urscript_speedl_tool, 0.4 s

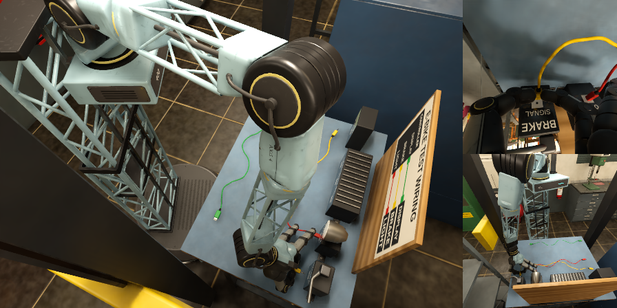R 150 990 144, 51 86 -7, 36 -14 92, 6, tips 0 -19 157, 30 126 156, 0 11 159, -30 126 156. Base. Camera 1038, -5 86 50, 100 5 0

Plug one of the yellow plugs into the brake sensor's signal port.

speedl(in_tool([-0.036, 0.001, 0.015, -0.01, 0.01, -0.02]), a=5)
rq_move(255)
set_thumb([0.000, 0.000, 0.000])
set_index([0.000, 0.000, 0.000])
set_middle([0.000, 0.000, 0.000])
set_ring([0.000, 0.000, 0.000])
set_base([0.000, 0.000, 0.000])
